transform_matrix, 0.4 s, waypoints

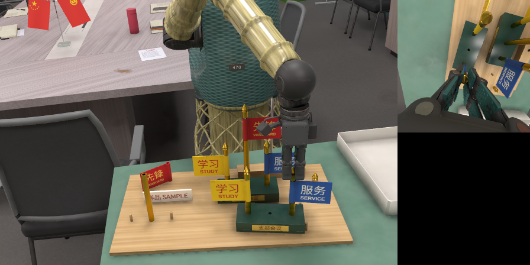R 886 121 178, 0 0 -100, -100 6 0, 11. Base. Camera 1744 -5 765, -87 -9 -48, -6 99 -8
matrix: -0.055 -0.998 0.004 0.886 -0.998 0.055 0.002 0.121 -0.002 -0.004 -1.000 0.178; gripper: 0.011
base: 0.000 0.000 0.000

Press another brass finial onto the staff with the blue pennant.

matrix: -0.055 -0.998 -0.003 0.886 -0.998 0.055 0.020 0.122 -0.020 0.005 -1.000 0.180; gripper: 0.000
